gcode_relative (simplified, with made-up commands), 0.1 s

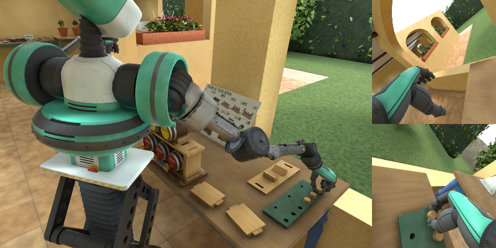R 376 -748 31, 0 0 -100, 18 -98 0, 16, tips 15 30 124, 24 61 125, 6 63 125, -10 40 59, -21 40 53. L 601 327 460, 42 14 -90, -90 -5 -43, 81, tips 15 1 125, 21 -95 126, 4 -95 126, -13 -95 122, -27 -95 107. Base. Camera -546 -429 712, 86 25 -44, 29 -96 2

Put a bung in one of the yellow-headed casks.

T1 G91 G1 X-0.2 Y-0.7 Z4.6 A0.0 B0.0 C0.0 S1.9
T2 G91 G1 X0.0 Y0.0 Z0.0 A0.0 B0.0 C0.0 S80.9
